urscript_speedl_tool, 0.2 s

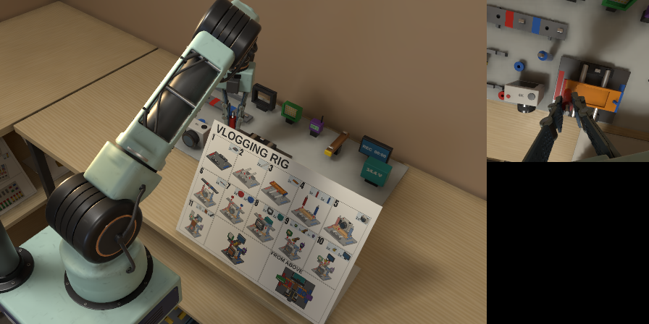R 11 794 1007, -2 100 0, 99 1 -16, 18. Base. Camera 912, 3 69 73, 100 -5 0

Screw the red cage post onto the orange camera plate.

speedl(in_tool([-0.004, -0.003, 0.003, -0.04, -0.01, 1.05]), a=5)
rq_move(255)
set_base([0.000, 0.000, 0.00])
